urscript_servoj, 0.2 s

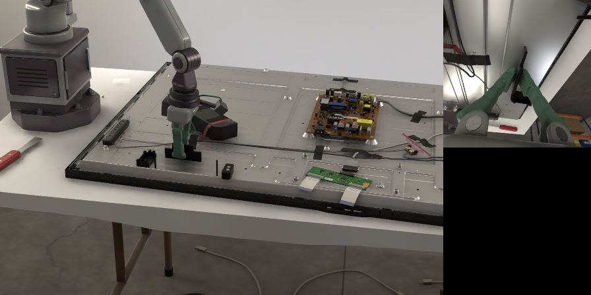R joints 33 66 74 -3 44 -26, 408 -272 62, -9 1 -100, -8 -100 0, 3. Camera 772 -1706 809, -17 88 -45, 98 18 0
servoj([0.5698, 1.1521, 1.2963, -0.0577, 0.7716, -0.4503])
rq_move(247)

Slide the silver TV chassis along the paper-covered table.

servoj([0.5507, 1.1248, 1.3642, -0.0435, 0.7499, -0.4241])
rq_move(255)
